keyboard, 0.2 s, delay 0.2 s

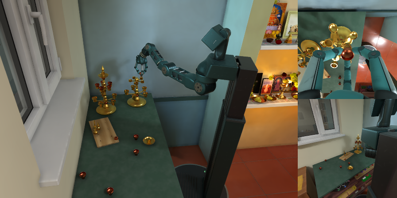R -40 745 1666, 0 100 0, 93 0 -37, 30, tips 0 -23 152, 20 11 152, -21 12 152. Base. Camera 1019, 2 51 86, 100 -3 0

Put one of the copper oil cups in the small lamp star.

> f7 x15 thumb 0 -6 2 index 7 4 3 middle -8 4 3
